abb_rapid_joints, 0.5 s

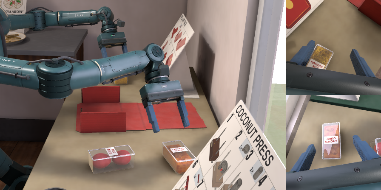R joints 85 23 -82 58 -136 102 99, 645 -304 105, 21 -60 -77, -94 -35 1, 85. L joints 75 64 -68 80 -70 77 -55, 537 332 103, 21 -53 -82, -93 -37 0, 81. Torso joints 246. Base. Camera 427 -1299 574, 13 93 -35, 99 -12 3
T_ROB_R: MoveAbsJ [85.4,23.1,-81.8,58.3,-136.2,102.0,98.8], vmax, fine, tool0;
T_ROB_R: g_MoveTo 84.8;
T_ROB_L: MoveAbsJ [75.4,63.8,-68.4,80.3,-69.7,76.5,-54.8], vmax, fine, tool0;
T_ROB_L: g_MoveTo 80.7;
Set_torso [245.9];
Set_base [0.0,0.0,0.0];

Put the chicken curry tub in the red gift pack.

T_ROB_R: MoveAbsJ [86.7,15.7,-82.4,39.3,-137.7,99.3,98.3], vmax, fine, tool0;
T_ROB_L: MoveAbsJ [79.2,54.9,-67.7,54.6,-67.8,94.7,-84.0], vmax, fine, tool0;
T_ROB_L: g_MoveTo 84.7;
Set_base [0.0,0.1,0.0];
